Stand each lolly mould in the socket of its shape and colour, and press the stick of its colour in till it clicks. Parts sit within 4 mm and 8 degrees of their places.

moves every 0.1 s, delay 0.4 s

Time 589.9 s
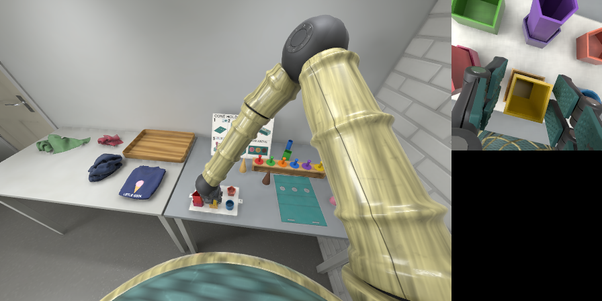C541 R483673354504594533599501487052e542515341

R530463499500501500500
R542471499
R549483498499502500500
R552492498
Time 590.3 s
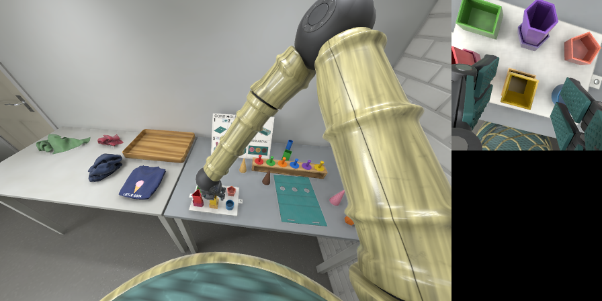C541 R486663354503594533599501487068e545508336

R553499498500502499500
R553504497500502499500
R554506497500502499500
R554506498500502500500
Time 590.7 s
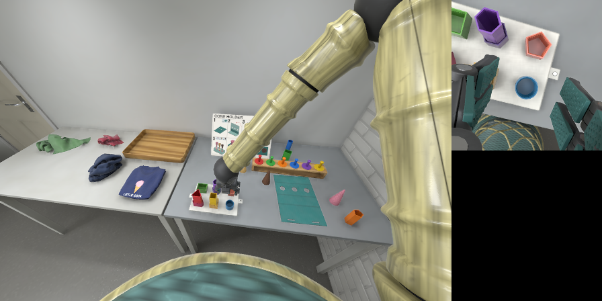C541 R504652353504595532599501485068e562495327

R553506497500502500500
R553506496500502499500
R553506495499502499500
R552505493499502499500
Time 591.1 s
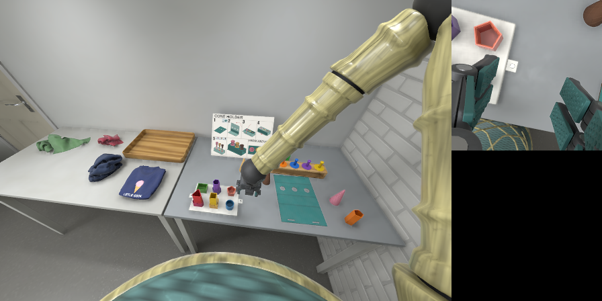C541 R528653352505595532599501483068e581494323

R552505492500503499500e539502478
R553505491e537501476
R552504490500502499500e536501473
R552504488500502499500e535501471
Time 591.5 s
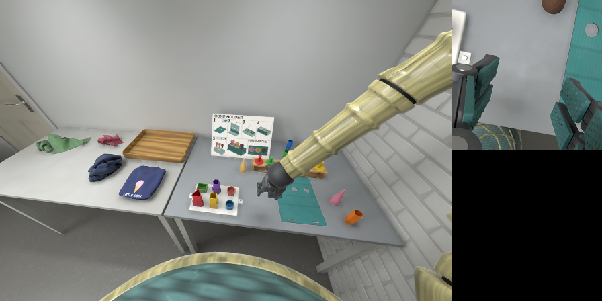C541 R548656351505595532598501481068e602496316

R552504487500503499500
R552503487
R551503487499502499500e524498469
R552503486499502499500e519496470
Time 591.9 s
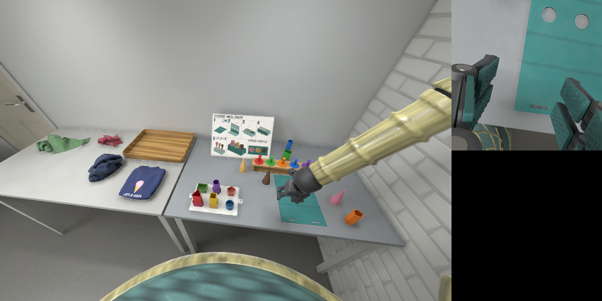C541 R574658346506595531597501477068e620498305

R551503485499502499500e518496470
R551502484500502499500e516497470
R551502484500503499500
R550502483
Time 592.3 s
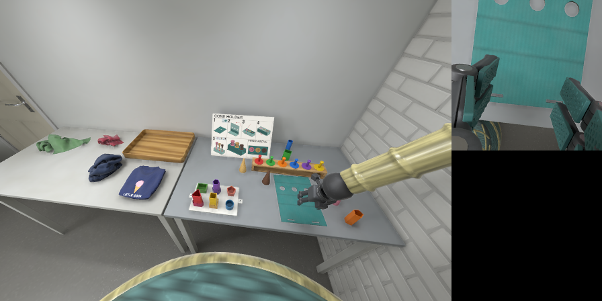C541 R596660341507595531597501475068e635498291

R550502483499502499500e508495476
R550502482e505495480
R548501482e504496482
R544501484500502499500e504497484
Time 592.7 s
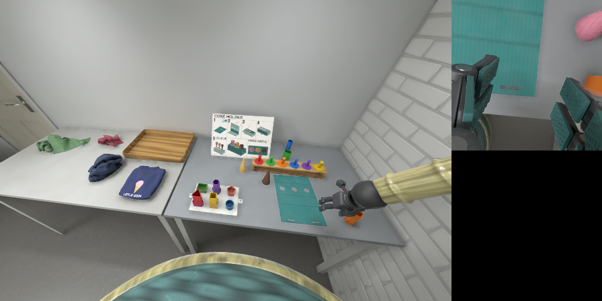C541 R616661334508595531596501472068e643497277

R534501487
R523501491
R511500496
R503499499
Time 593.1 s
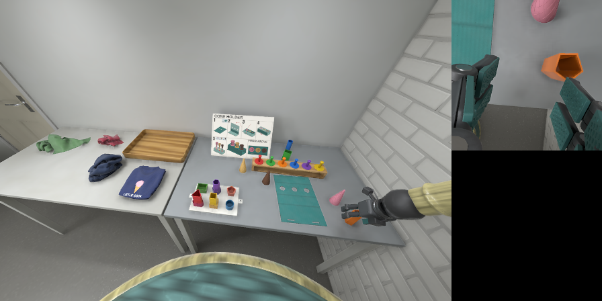C541 R640663326509595530596501470068e647496266

hold
hold
hold
hold
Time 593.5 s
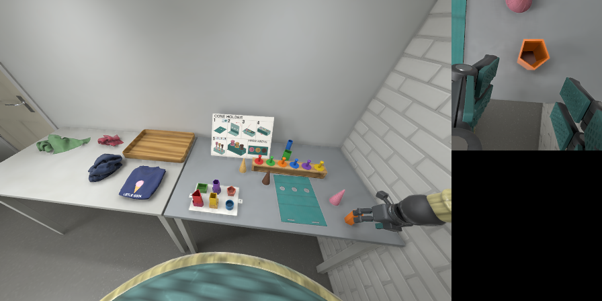C541 R649663322509595530595501469068e648496262

R502506508
R505514516500501500500
R507523521
R508527523
R506524517
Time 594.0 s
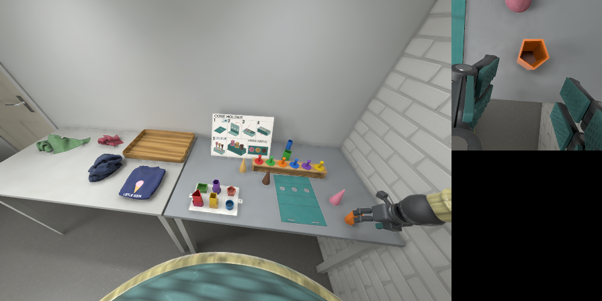C541 R649663322509595530595500469068e648496262

R503516509e508517510
R500507503e505509504
Re503504499
R499500499
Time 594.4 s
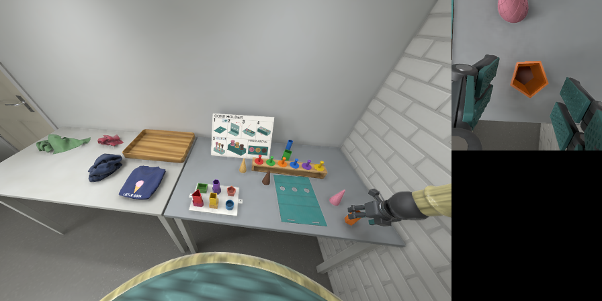C541 R652672331510595529595500468068e652505270

R499500499500500500464
hold
hold
hold
